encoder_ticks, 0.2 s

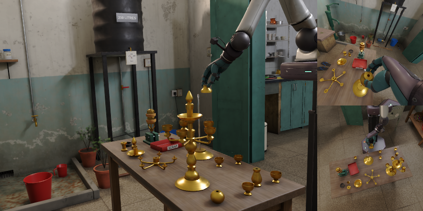R joints 3 34 4 114 101 -41 -12, 539 -118 350, 42 -2 -91, -5 -100 0, 23, tips 16 28 124, 24 66 125, 6 67 125, -10 43 56, -22 42 51. Torso joints 860. Base. Camera 1190 1016 462, -34 -93 -15, -94 35 -5
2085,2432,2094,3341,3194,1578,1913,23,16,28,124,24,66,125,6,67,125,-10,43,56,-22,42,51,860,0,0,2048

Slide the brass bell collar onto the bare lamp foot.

2088,2433,2092,3339,3192,1580,1911,9,18,41,121,23,60,124,6,61,123,-10,43,55,-22,42,51,860,0,0,2048
